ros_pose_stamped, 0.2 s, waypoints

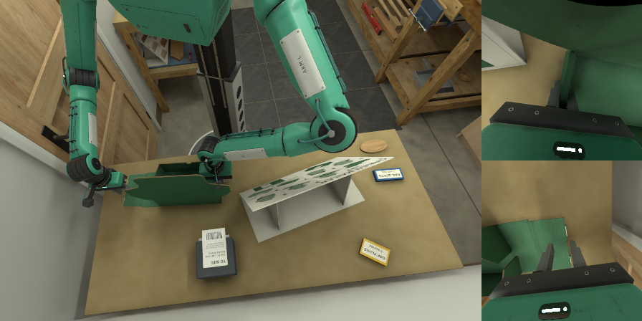R 530 -142 32, -4 10 -99, 37 -92 -11, 32. L 390 198 21, 16 6 -99, 36 -93 0, 9. Base. Camera 668 436 876, -42 -20 -89, -33 94 -6
right_pose: {position: {x: 0.5303, y: -0.1416, z: 0.0322}, orientation: {x: -0.981, y: -0.189, z: 0.013, w: 0.052}}
right_gripper: {position: 0.0325}
left_pose: {position: {x: 0.3905, y: 0.1982, z: 0.0209}, orientation: {x: -0.979, y: -0.185, z: -0.085, w: 0.016}}
left_gripper: {position: 0.0091}
base: {forward: 0.0000, left: 0.0000, turn_left: 0.000}

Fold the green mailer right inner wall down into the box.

right_pose: {position: {x: 0.5321, y: -0.1424, z: 0.0124}, orientation: {x: -0.981, y: -0.189, z: 0.010, w: 0.053}}
left_pose: {position: {x: 0.3882, y: 0.1981, z: 0.0102}, orientation: {x: -0.979, y: -0.185, z: -0.081, w: 0.015}}
left_gripper: {position: 0.0002}
